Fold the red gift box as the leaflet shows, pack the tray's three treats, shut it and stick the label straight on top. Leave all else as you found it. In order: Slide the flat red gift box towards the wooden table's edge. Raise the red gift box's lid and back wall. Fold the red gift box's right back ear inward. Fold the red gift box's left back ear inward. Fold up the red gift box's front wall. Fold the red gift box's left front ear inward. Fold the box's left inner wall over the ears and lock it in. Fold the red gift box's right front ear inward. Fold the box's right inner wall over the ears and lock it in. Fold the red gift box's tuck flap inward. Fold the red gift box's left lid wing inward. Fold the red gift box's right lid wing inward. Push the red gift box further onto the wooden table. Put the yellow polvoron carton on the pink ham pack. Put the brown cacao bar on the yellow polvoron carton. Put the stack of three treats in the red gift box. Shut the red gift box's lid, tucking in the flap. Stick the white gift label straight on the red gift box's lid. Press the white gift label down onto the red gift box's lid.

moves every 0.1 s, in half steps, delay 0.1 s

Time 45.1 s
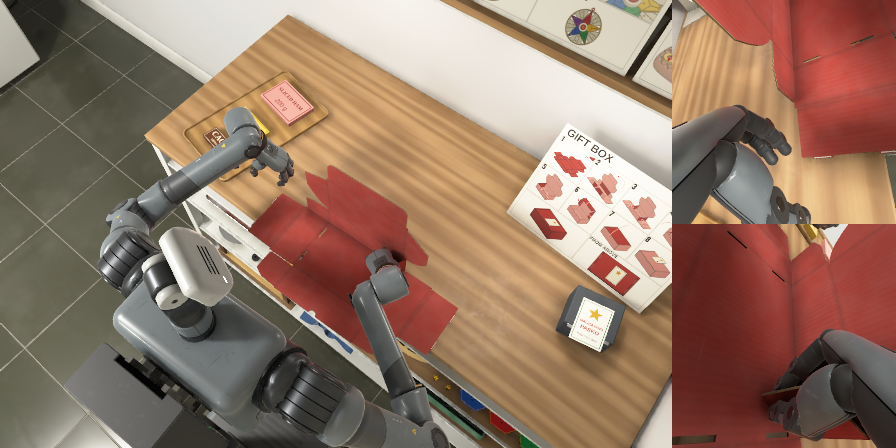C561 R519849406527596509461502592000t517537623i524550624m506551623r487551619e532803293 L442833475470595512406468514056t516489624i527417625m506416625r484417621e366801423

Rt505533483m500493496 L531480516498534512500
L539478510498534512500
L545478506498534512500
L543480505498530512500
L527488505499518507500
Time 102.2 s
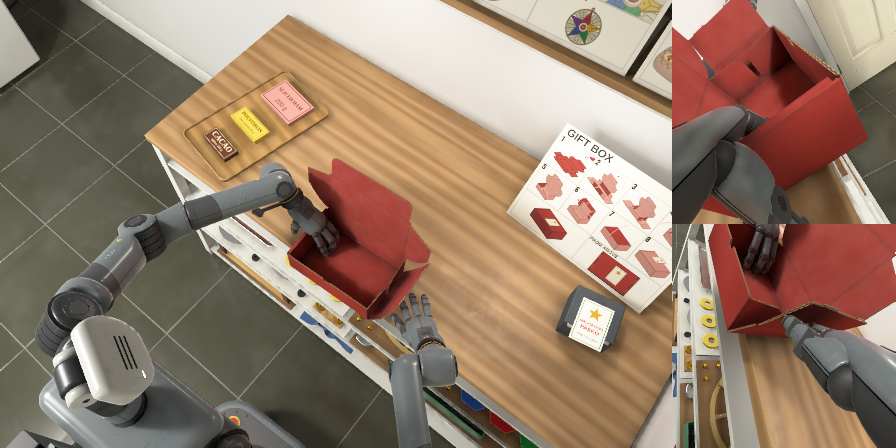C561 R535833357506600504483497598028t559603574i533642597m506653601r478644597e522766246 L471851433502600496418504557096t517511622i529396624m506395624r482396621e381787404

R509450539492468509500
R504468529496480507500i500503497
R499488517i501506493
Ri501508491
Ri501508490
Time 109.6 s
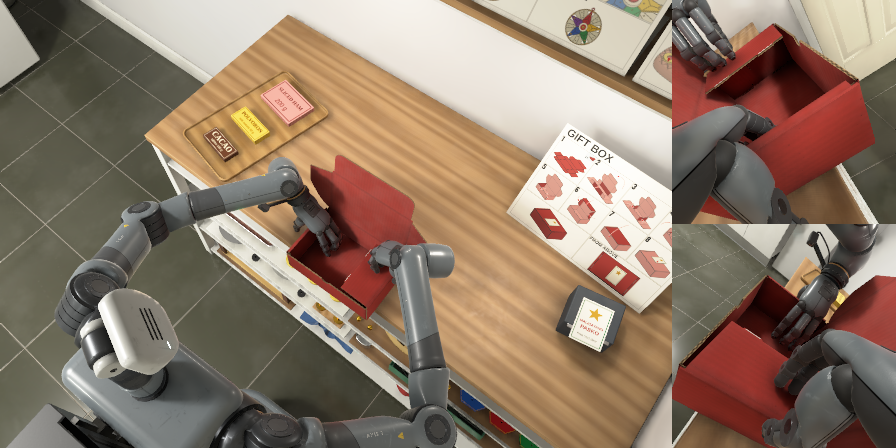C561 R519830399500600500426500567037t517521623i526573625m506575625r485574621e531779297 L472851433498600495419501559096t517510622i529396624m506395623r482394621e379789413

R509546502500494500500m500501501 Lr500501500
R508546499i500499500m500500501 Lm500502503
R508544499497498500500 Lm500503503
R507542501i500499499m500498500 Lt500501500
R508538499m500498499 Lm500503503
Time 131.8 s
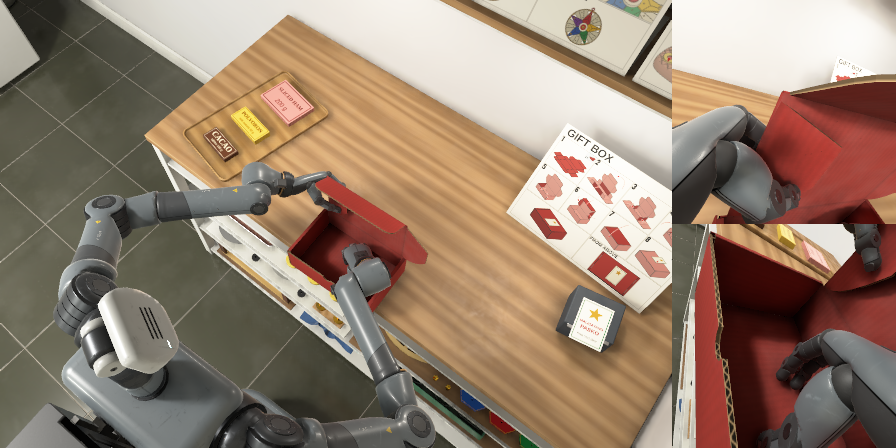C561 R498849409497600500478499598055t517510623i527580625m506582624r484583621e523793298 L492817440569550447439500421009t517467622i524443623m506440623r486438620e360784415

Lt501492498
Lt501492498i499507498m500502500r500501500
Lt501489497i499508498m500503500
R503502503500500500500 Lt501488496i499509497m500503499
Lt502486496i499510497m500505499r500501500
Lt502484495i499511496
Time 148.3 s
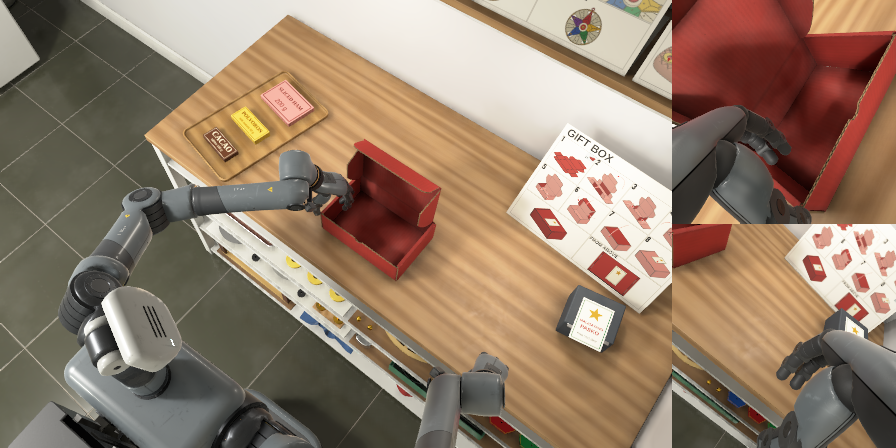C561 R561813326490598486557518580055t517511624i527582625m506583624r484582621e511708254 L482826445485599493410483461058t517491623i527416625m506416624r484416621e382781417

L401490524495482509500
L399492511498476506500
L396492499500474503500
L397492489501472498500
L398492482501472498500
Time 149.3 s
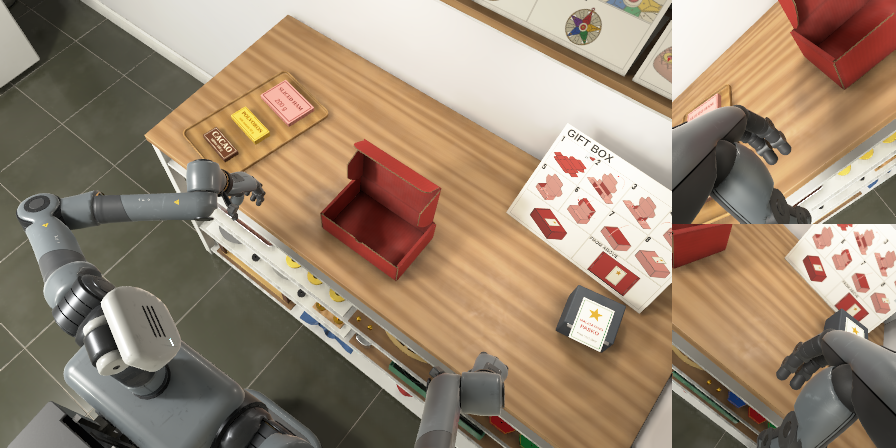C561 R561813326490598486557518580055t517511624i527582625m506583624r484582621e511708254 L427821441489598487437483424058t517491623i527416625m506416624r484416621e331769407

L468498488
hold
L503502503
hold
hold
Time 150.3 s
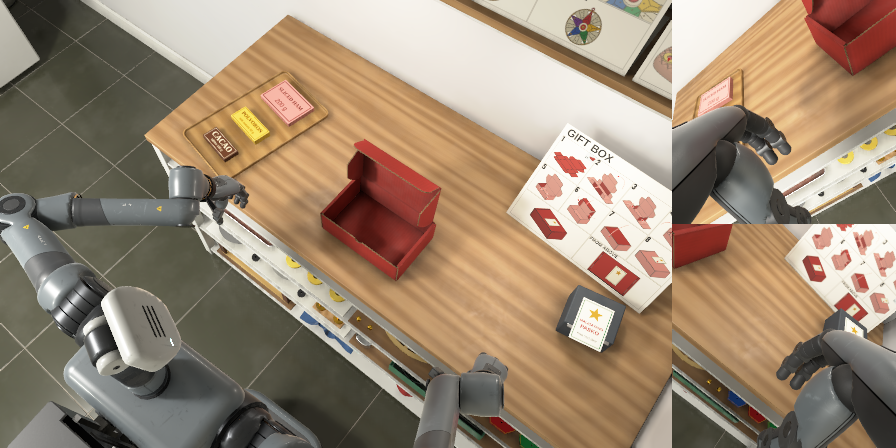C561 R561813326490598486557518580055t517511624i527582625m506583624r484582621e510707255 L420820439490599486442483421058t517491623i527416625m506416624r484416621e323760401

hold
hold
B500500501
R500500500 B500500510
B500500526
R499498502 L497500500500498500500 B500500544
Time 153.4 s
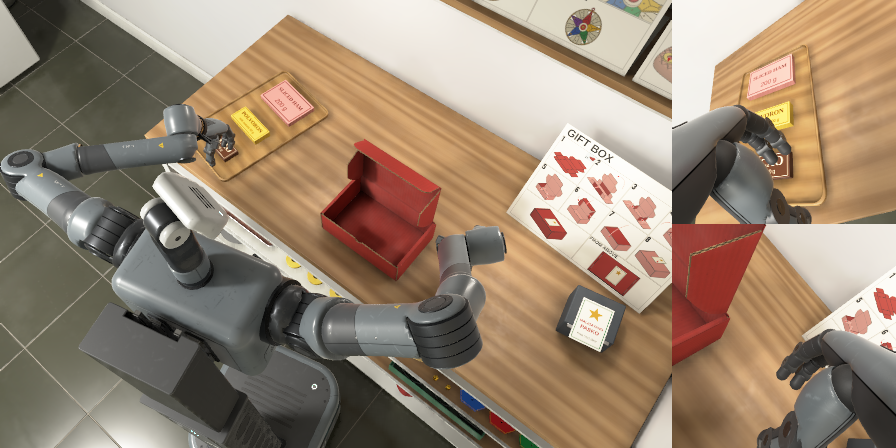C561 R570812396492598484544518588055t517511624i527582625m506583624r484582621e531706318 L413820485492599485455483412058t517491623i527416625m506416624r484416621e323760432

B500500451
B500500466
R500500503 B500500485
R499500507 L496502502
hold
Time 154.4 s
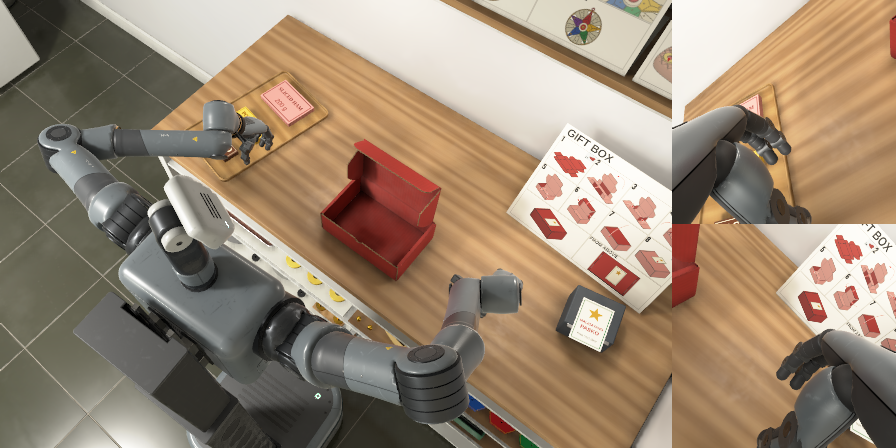C561 R576812372490598486558517580055t517511624i527582625m506583624r484582621e526706302 L434820485490599486442483420058t517491623i527416625m506416624r484416621e337760446

L487502537503506497500t500501500i500499500m500499500r500499500
L476502572505512494500t500507500i501493500m500493500r499493500
L472502586506514492500t500508500i501492500m500492500r499492500
L470504588508516494500
L472508586508516494500r500498500
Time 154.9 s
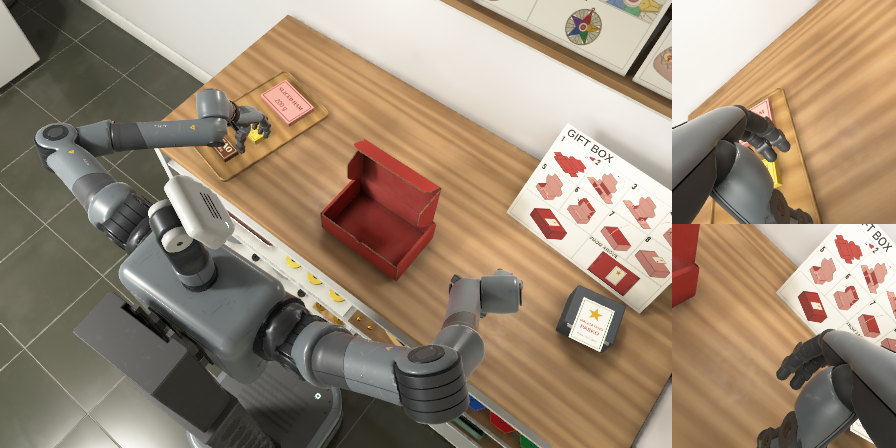C561 R576812372490598486558517580055t517511624i527582625m506583624r484582621e526706302 L430821497493599490436487424069t517496623i527410625m506410625r484410621e336758446

L473510585508514494500
L473516582507512495500
L473522582507514495500
L474528580508514494500
L475530573506512492500
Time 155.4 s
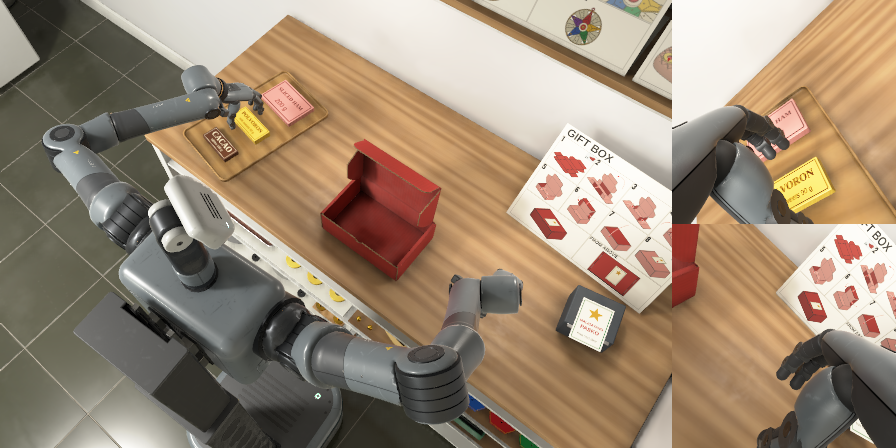C561 R576812372490598486558517580055t517511624i527582625m506583624r484582621e526706302 L423825521497600497425495434074t517499623i528408625m506408624r483408621e339762448

L484520544
L496504515503502500500
hold
hold
L509530502
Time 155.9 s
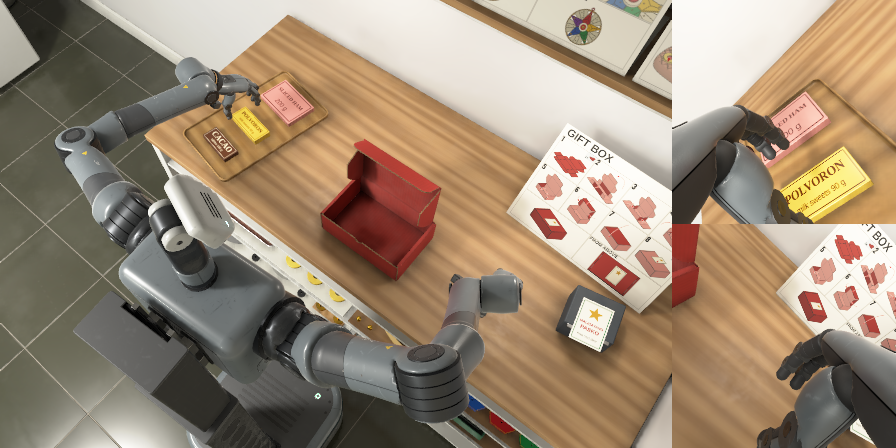C561 R576812372490598486558517580055t517511624i527582625m506583624r484582621e526706302 L420829531500600500422500438074t517499623i528408625m506408624r483408621e343767450

L516560506500502500500
L513572506
L506568502
L501560498
L500546497
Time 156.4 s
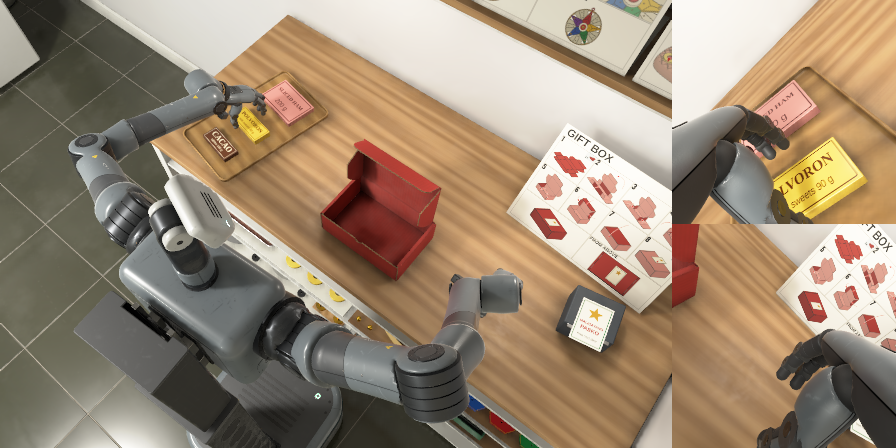C561 R576812373490598486558518580055t517511624i527582625m506583624r484582621e526706302 L422843532500600499421500439074t517499623i528408625m506408624r483408621e347775451

L500526497
hold
hold
hold
Lt500495500i500503500m500503500r500503500
Lt500490500i499509500m500509500r501509500
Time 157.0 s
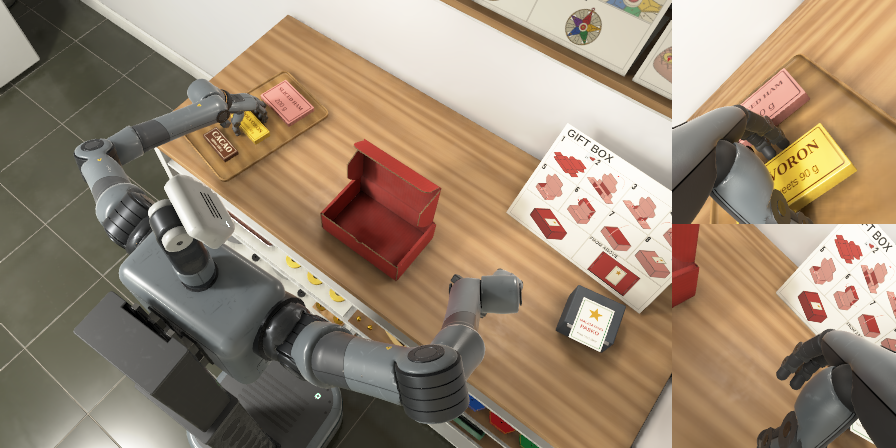C561 R576812372490598486558517580055t517511624i527582625m506583624r484582621e526706302 L422849532500600500421500439074t517499623i528408625m506408624r483408621e349779451

Lt500486500i499512500m500512500r501512500
Lt500487500i499512500m500512500r501512500
Lt500489500i499512500m500512500r501512500
Lt500497500i500501500m500499500r500501500
Lt501487499i500503499m500500499r500501500
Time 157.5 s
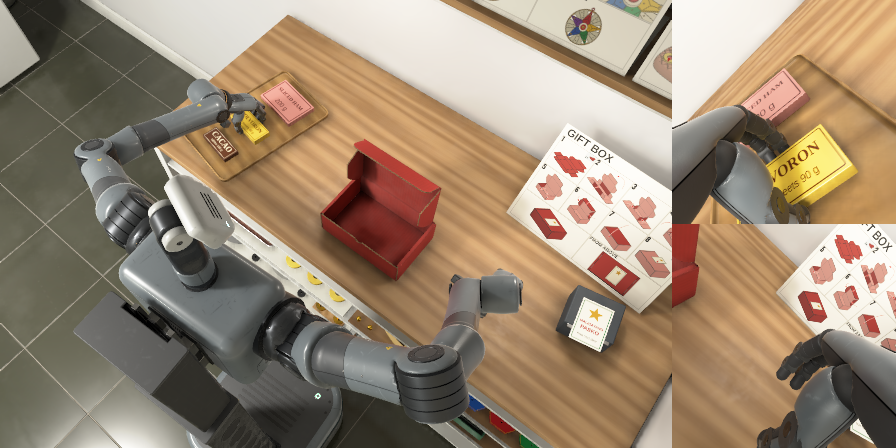C561 R576812372490598486558517580055t517511624i527582625m506583624r484582621e526706302 L422849532500600500421500439052t517489624i527421625m506421625r485421621e349779451

Lt501478497i500507499m500501499r500502500
Lt501478497i499510499m500505499r500502499
Lt501478497i499513499m500507499r500503499
Lm500508499
Lr500503500
L502494501t501478496i499513498
L505466504
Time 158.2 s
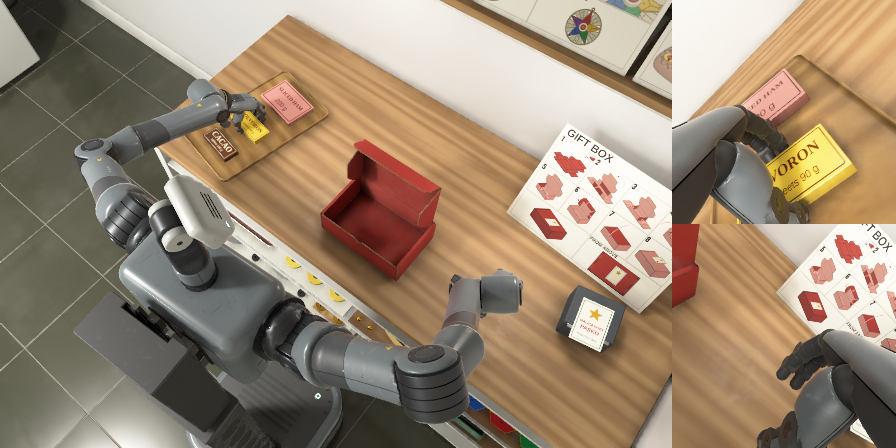C561 R576812372490598486558517580055t517511624i527582625m506583624r484582621e526706302 L422849532500600500421500439051t517487624i527420625m506420625r484420621e349779451

L512438510
L532442524
L551462538
L562482550
L567494554
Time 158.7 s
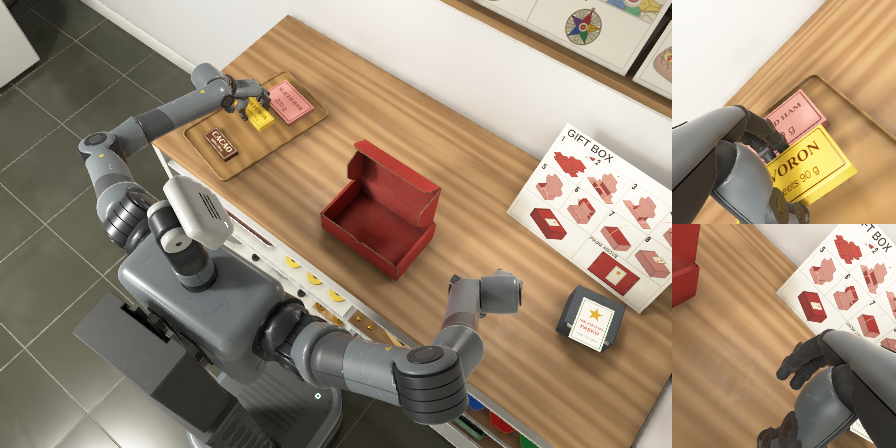C561 R576812372490598486558517580055t517511624i527582625m506583624r484582621e526706302 L429838537500600500421500439051t516487624i527420625m506420625r484420621e354777455

L567500551
L564504549
L556520542
L544534535
L524536518
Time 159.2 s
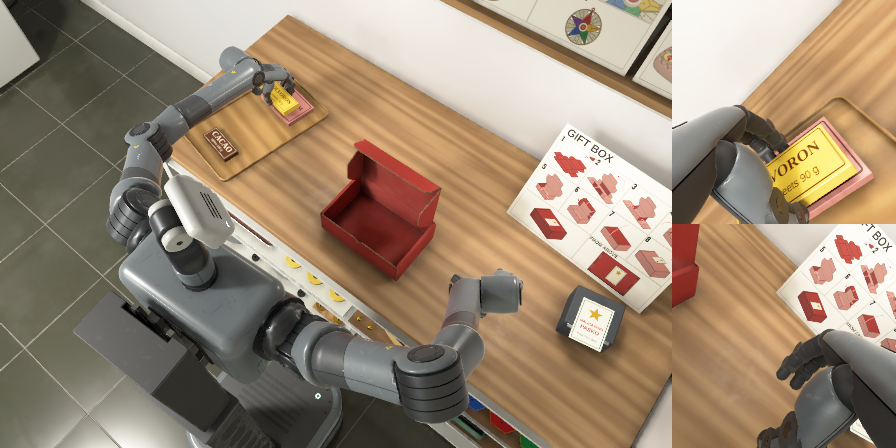C561 R576812372490598486558517580055t517511624i527582625m506583624r484582621e525706302 L446839551500600499421500439051t516487624i527420625m506420625r484420621e379780463

L506526505
L497514500
hold
hold
hold
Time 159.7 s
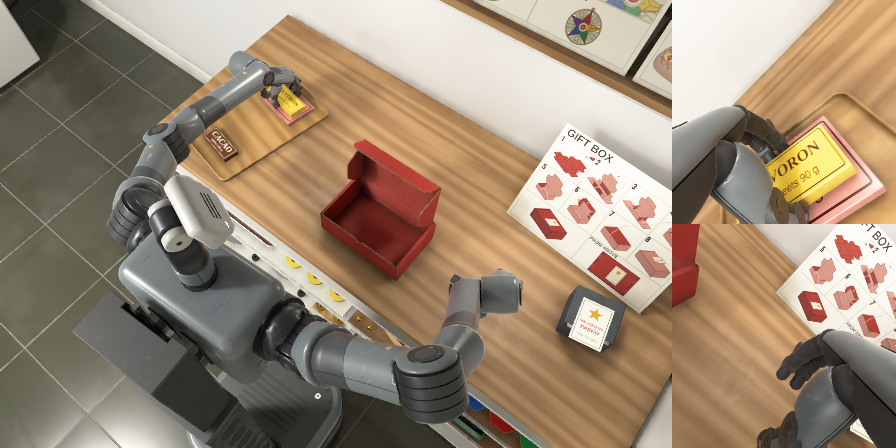C561 R576812372490598486558517580055t517511624i527582625m506583624r484582621e526706302 L450845553500600500421500439051t516487623i527420625m506420625r484420621e387781463

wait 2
Lt501489499i500506499m500503499r500501500
Lt500501500i500501500m500501500r500501500
Li500499500m500499500r500499500
Lt500501500i500498500m500498500r500498500
Lt500501500i500498500m500497500r500497500
Lt500502500i500497500m500497500r500497500
Lt500508500i501493500m500493500r499492500
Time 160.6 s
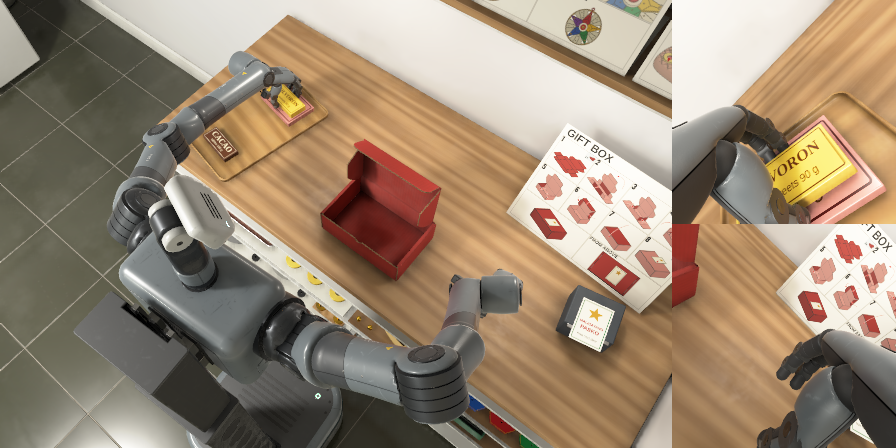C561 R576812372490598486558517580055t517511624i527582625m506583624r484582621e526706302 L449845553500600500421500439056t516490623i527418625m506417625r484418621e387781463

Li501493500m500493500
hold
hold
Lt501500500
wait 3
L497480497
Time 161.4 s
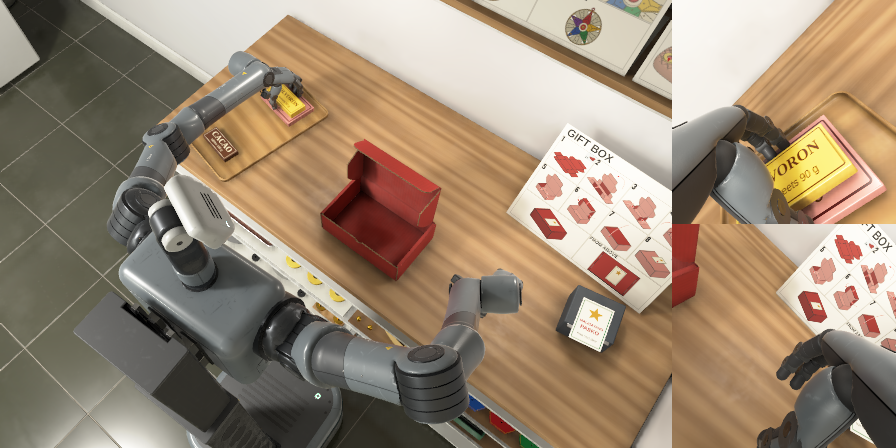C561 R576812372490598486558517580055t517511624i527582625m506583624r484582621e526706302 L449845553500600500421500439071t517497624i527410625m506410625r484410621e387781463

L490444494e459480505
L473430480e428476499
L448446459e401484487
L432468448e393486475
L426482442
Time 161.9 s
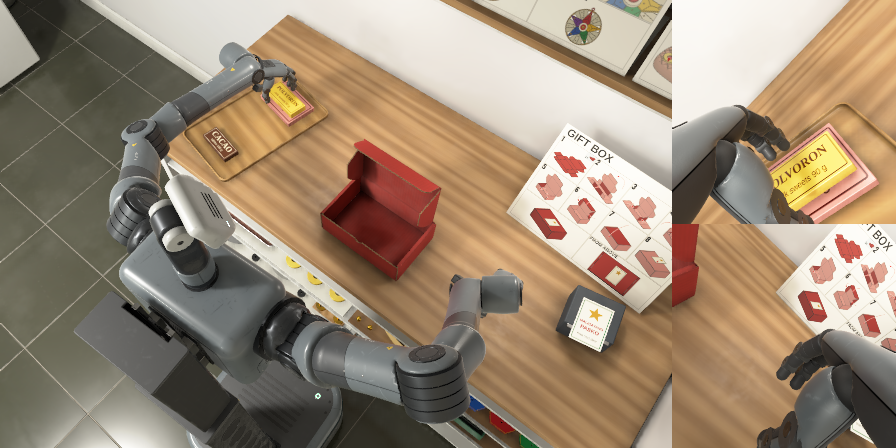C561 R576812372490598486558518580055t517511624i527582625m506583624r484582621e526706302 L444833549500600501421500439071t517497624i528410625m506410625r484410621e372777462

L426490442
L424494441
L424494441
L424496441
L424498441e432428456
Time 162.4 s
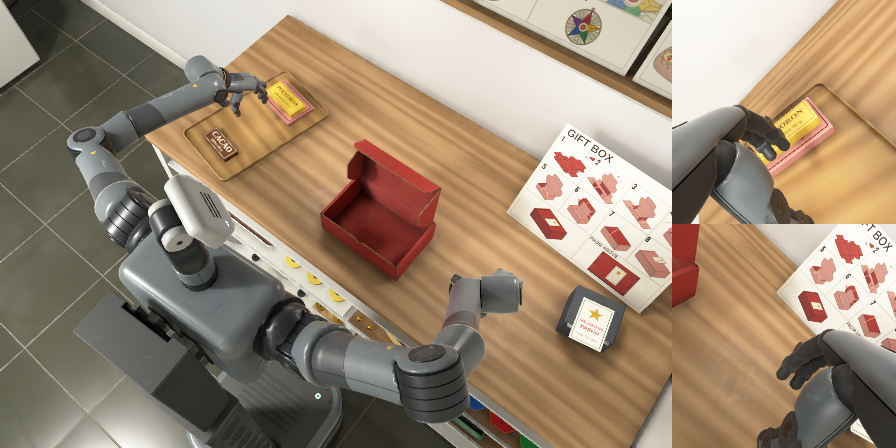C561 R576812373490598486558518580055t517511624i527582625m506583624r484582621e526706302 L423830533500600501421500439071t517497624i528410625m506410625r484410621e345769451

L424498441e442412457
L424496441
L426496442
L444496455
L475498477
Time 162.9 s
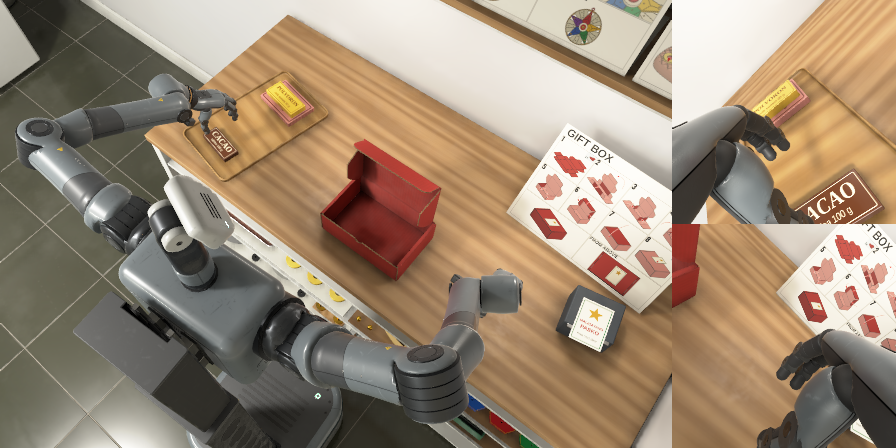C561 R576812372490598486558517580055t517511624i527582625m506583624r484582621e526706302 L401829515500600500421500439071t517497624i528410625m506410625r484410621e333736439

hold
L499502502
hold
L499514502
L505540504
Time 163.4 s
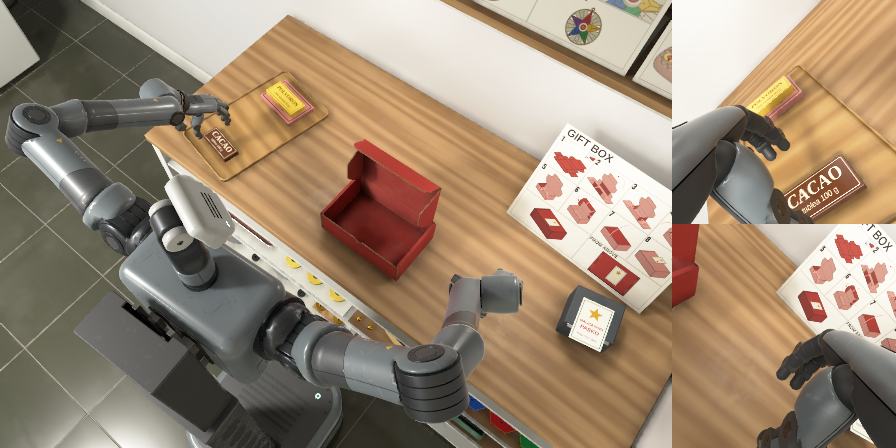C561 R576812373490598486558518580055t517511624i527582625m506583624r484582621e525706302 L399829514500600500421500439071t517497624i527410625m506410625r484410621e334734439

L506562508500498500500
L505570507
L502568501
L503556500
L503536500
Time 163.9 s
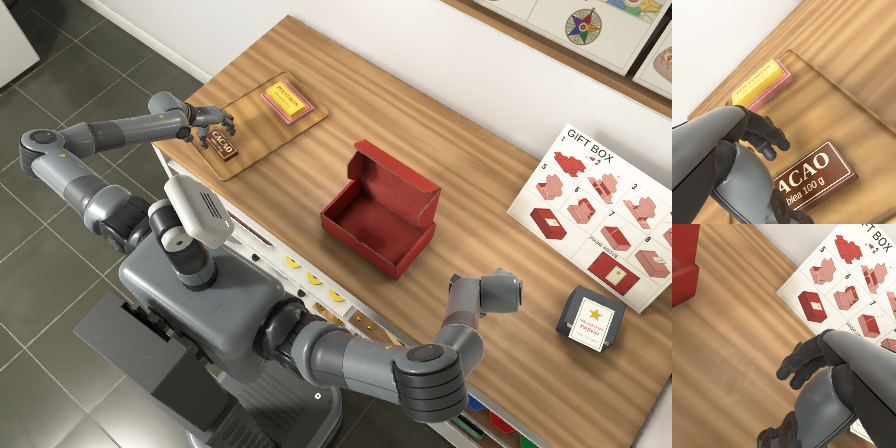C561 R576812373490598486558517580055t517511624i527582625m506583624r484582621e525706302 L400845515500600499422500438071t517497624i528410625m506410625r484410621e330756439

L501516498
hold
hold
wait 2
Lt500497500i500503500m500502500r500502500
Lt500492500i499508500m500508500r501507500
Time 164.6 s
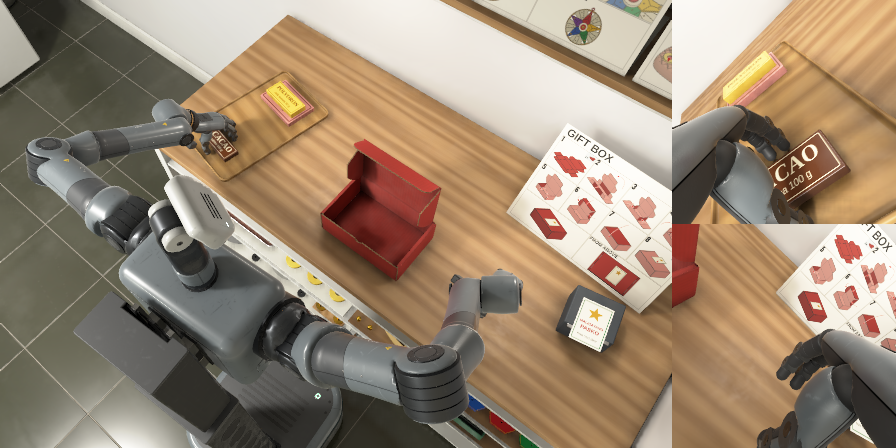C561 R576812372490598486558517580055t517511624i527582625m506583624r484582621e525706302 L401849515500600500422500438071t517497624i527410625m506410625r484410621e331761439

Lt500488500i499512500m500512500r501512500
Lt500488500i499512500m500512500r501512500
Lt500489500i499512500m500512500r501512500
Lt500499500i500499500m500512500r501512500
Lt500494499i500502499m500500499r500501500
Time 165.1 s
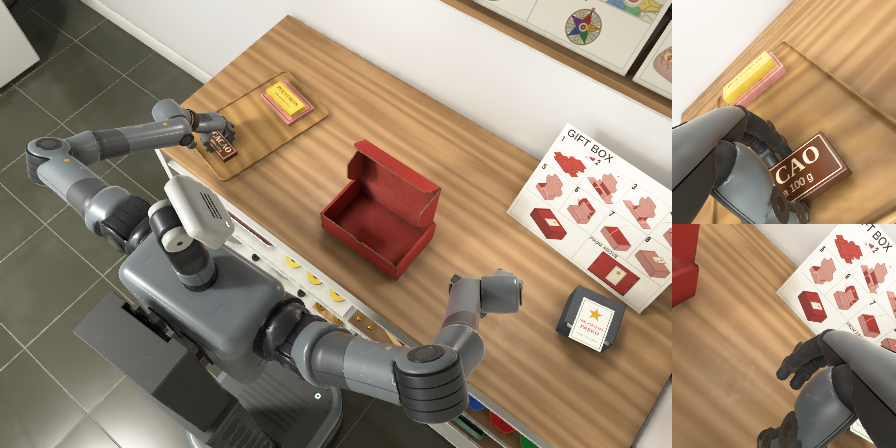C561 R576812372490598486558517580055t517511624i527582625m506583624r484582621e525706302 L401849515500600500422500438046t517487624i526424625m506424625r485425622e331761439

Lt500484498i500505499m500499499r500502499
Lt501475496i499511498m500501498r500500499
Lt501478497m500504499r500503499
L500500500t501478496i499513498m500508498r500503499
hold
L500496500
L499466502m500507499
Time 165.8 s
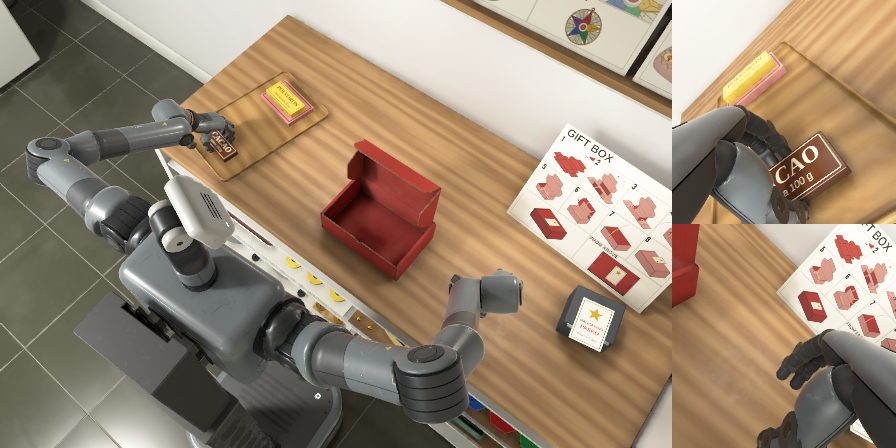C561 R576812372490598486558517580055t517511624i527582625m506583624r484582621e525706302 L401849515500600500422500438045t517485624i526424624m506424625r485424621e331761439

L503432503
L522426514
L544442532
L557464548
L564480554
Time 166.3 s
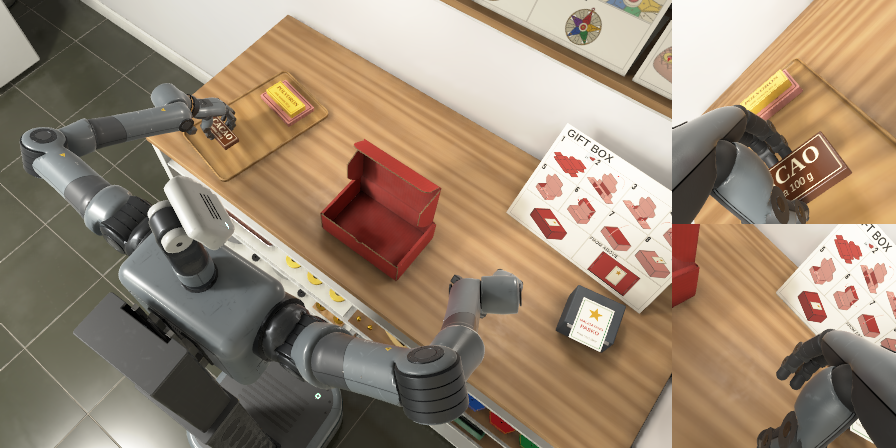C561 R576812372490598486558517580055t517511624i527582625m506583624r484582621e525706302 L405835518500600500422500438045t517485624i526424625m506424625r485424621e332755441

L568488555
L570492554
L570494551
L568496552
L567500554
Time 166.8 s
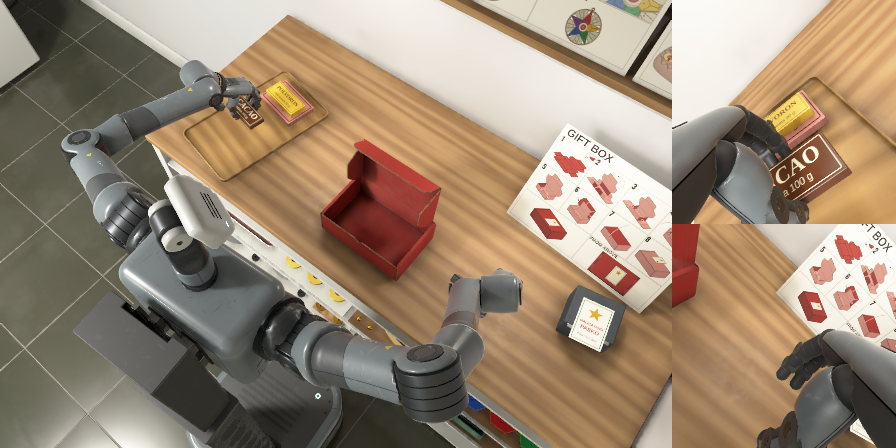C561 R576812373490598486558517580055t517511624i527582625m506583624r484582621e525706302 L424832533500600499421499438045t517485624i526424625m506424625r485424621e347772452

L567502554
L567504554
L568506552
L559518548
L546532539
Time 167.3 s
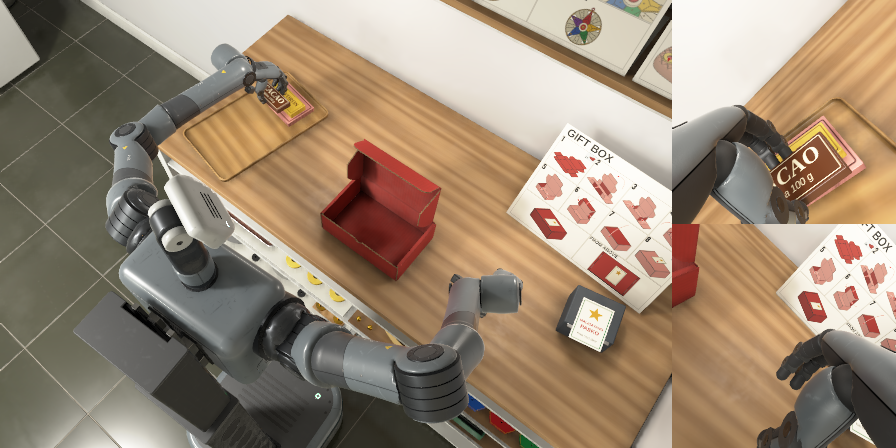C561 R576812373490598486558517580055t517511624i527582625m506583624r484582621e525706302 L443833548500600499421499438045t517485624i526424625m506424625r485424621e372778462

L526534522
L506528508
L496516502
L493506499
R499500502 L494506500500500500500
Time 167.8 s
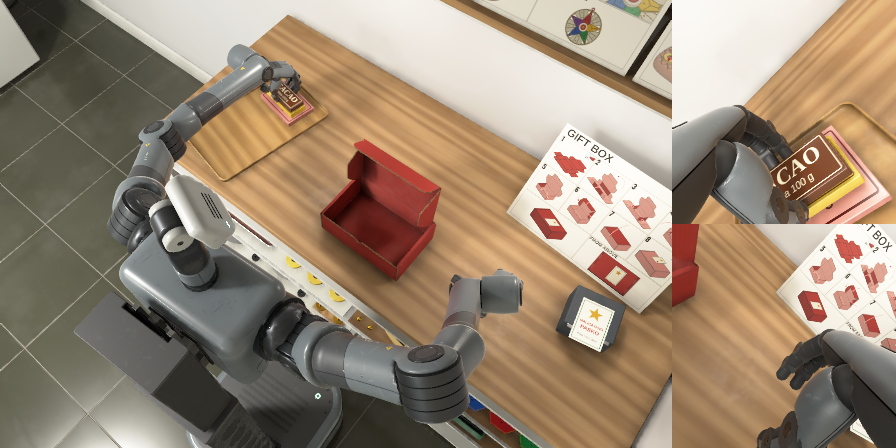C561 R576812372490598486558517580055t517511624i527582625m506583624r484582621e525706302 L450839553500600500421500438045t517485624i526424625m506424625r485424621e385779464

hold
Lt502480497i499511498m500507498r500502500
Lt501484498i500504499m500504498r500501500
R500500500 L497506500t500506502i501488499m500492499r499494501
Lt500534495i504460490m500471496r498481499
Lt498549484i505456487m500454488r496462492
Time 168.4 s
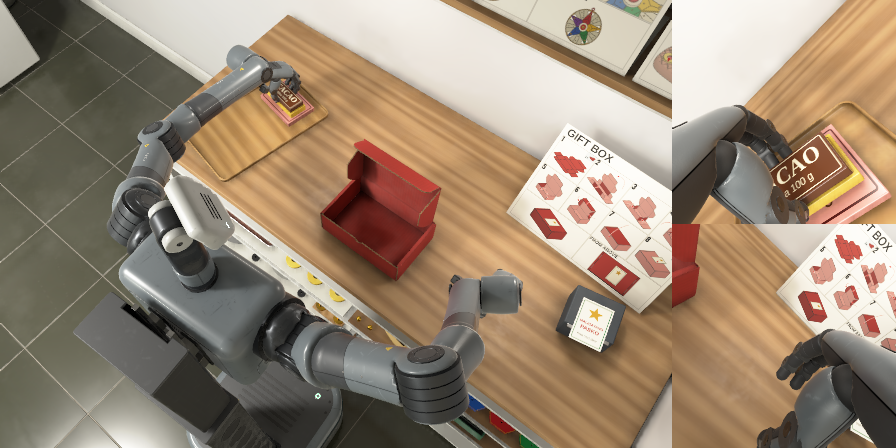C561 R576812372490598486558517580055t517511624i527582625m506583624r484582621e525706302 L449840553500600500421500438047t517485624i526421624m506422624r485422621e385780464

Lt500541483i504463484m500457485r496457484
Lt501521486r497469486
Li501492494m500489493r498484491
Lr499493496
hold
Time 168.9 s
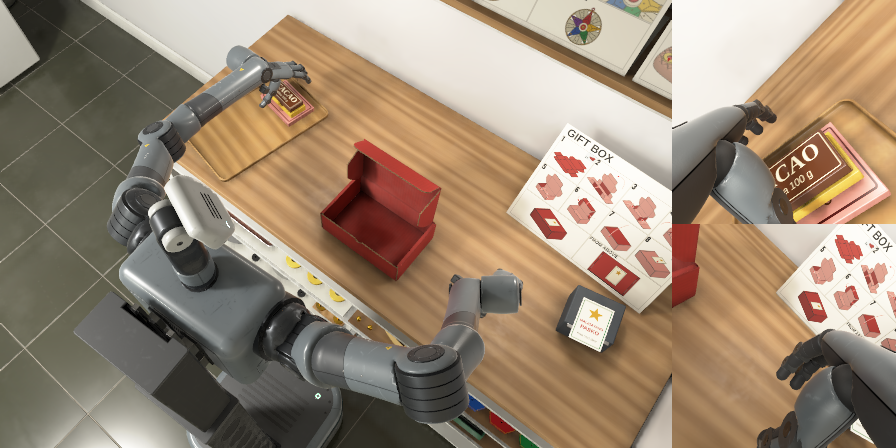C561 R576812372490598486558517580055t517511624i527582625m506583624r484582621e525706302 L449840553500600500421500438096t517536608i532371607m506370609r480373606e385780464

Lt500497502i500503503m500504504r500503503
L500502500t500494506i499508507m500510508r501509508
L500504500t500489509i499511509m500513510r501512510
L500504500t500489507i499511509m500513509r501512509
L498504499t500488507i499511508m500505504r501506504
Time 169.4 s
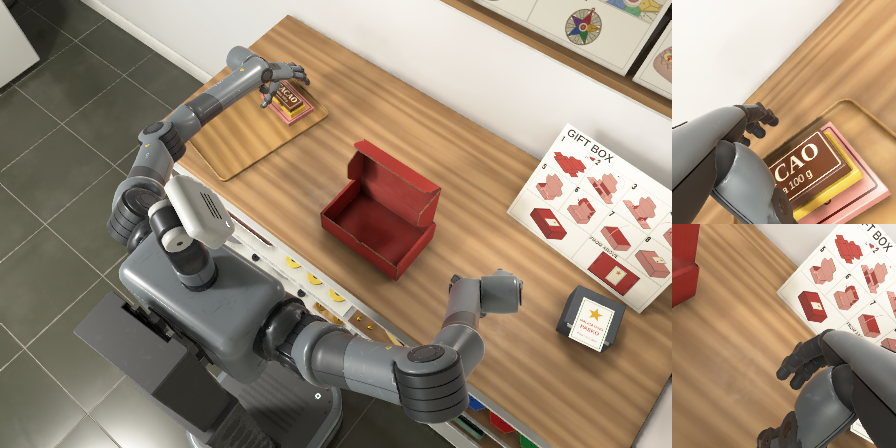C561 R576812372490598486558517580055t517511624i527582625m506583624r484582621e525706302 L449841553500600500421500438096t517530613i531378613m506378615r480378612e385780464

L498504499t500492504i499505503m500505503r501506503
L498504499t500499501m500501500
L498506499t499501499i500504501m500504501
L500506500t500504497i500502501m500502501
L500504500t500500499
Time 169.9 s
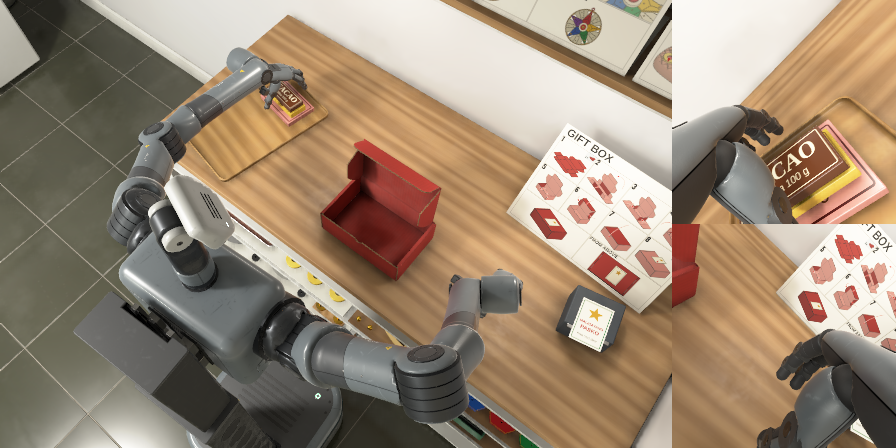C561 R576812372490598486558517580055t517511624i527582625m506583624r484582621e525706302 L449842553500600500421500438096t517521618i530388619m506386620r481388618e385780463

L498506499t500498501
L498516499t500499501i500499500
L500526500t500491503i500505502m500503501
L500530500t500498501i500500501m500500501
L500526500i500499500m500499500
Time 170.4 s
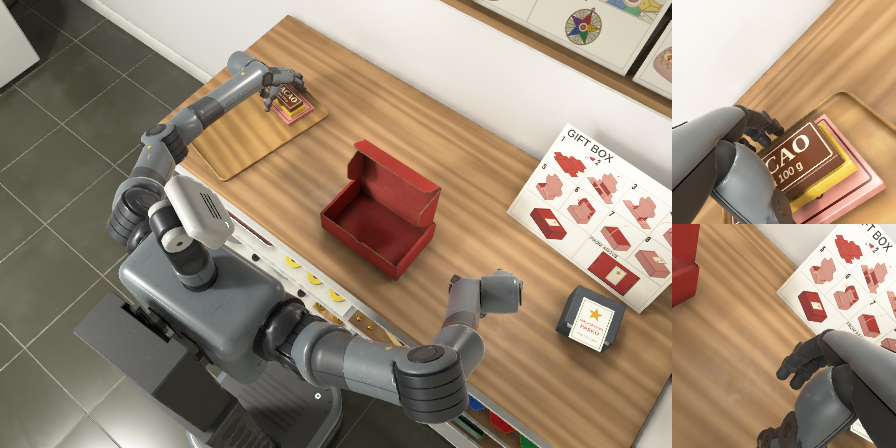C561 R576812372490598486558517580055t517511624i527582625m506583624r484582621e525706302 L449846553500600500421500438096t517518619i530389621m506388622r481388618e386781463

L500516500
hold
hold
Lt500499500i500502500m500501500r500499500
Lt500494503i499507503m500507503r500505503
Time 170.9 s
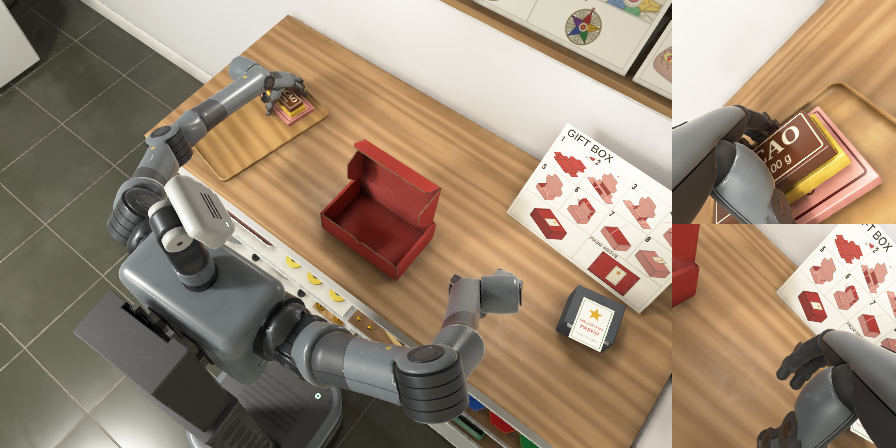C561 R576812372490598486558517580055t517511624i527582625m506583624r484582621e525706302 L449850553500600500421500438096t517518619i530389621m506387622r481388618e388783463

Lt500489504i499511504m500512503r501511503
Lt500489504i500498499m500511502r501512502
Lt500490502m500497500r501510501
Lt500498500i500500501m500502500r500502501
Lt500486503i499510504m500507501r500504501
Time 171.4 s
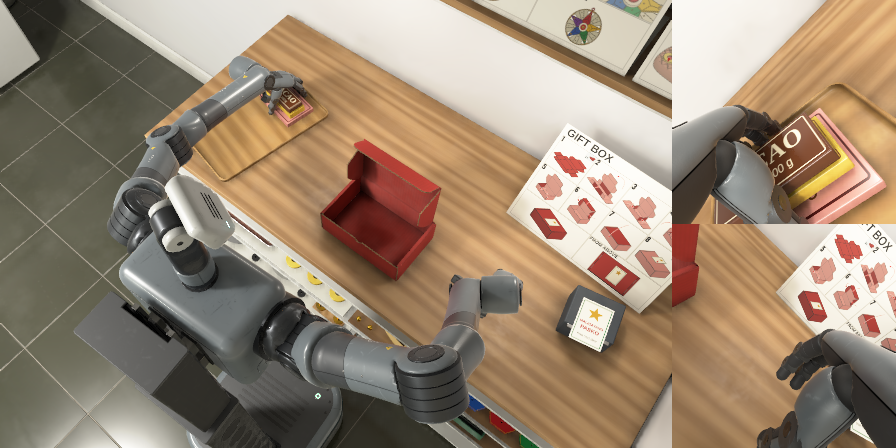C561 R576812372490598486558517580055t517511624i527582625m506583624r484582621e525706302 L449849553500600500421500438096t517509623i530390621m506394624r482397620e388782463

Lt500473503i499518505m500512501r500507502
Lt501470503i499515503m500511501
Lt501463503i499518504m500517500
Li499519505
Li499519505
Li499520504
